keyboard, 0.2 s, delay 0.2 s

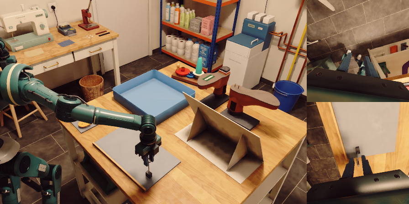R -22 870 742, 0 100 0, 68 0 74, 22. L -884 823 1387, -1 100 0, 98 1 18, 38. Base. Camera 985, 0 60 80, 100 0 0

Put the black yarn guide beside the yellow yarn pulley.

R> x22
